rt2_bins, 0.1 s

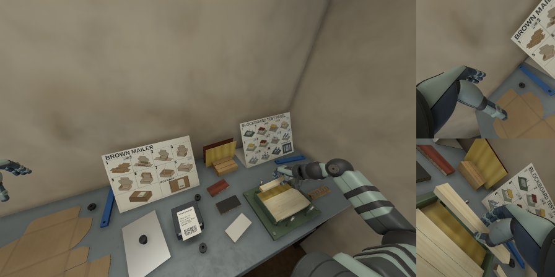R 397 -529 122, 1 1 -100, 100 5 1, 19, tips 13 23 104, 20 56 105, 6 55 105, -9 36 47. L 581 404 358, 0 0 -100, -100 0 0, 81, tips 13 10 103, 18 -89 104, 3 -89 105, -11 -90 102. Base. Head -22 37. Camera 134 -34 717, 74 -30 -60, -38 -93 0

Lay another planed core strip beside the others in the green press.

0 128 129 118 128 128 126 239 128 128 128 128 128 128 128 128 128 128 128 128 128 128 128 128 128 128 0 128 128 128 128 128 128 128 128 128 128 128 128 128 128 128 128 128
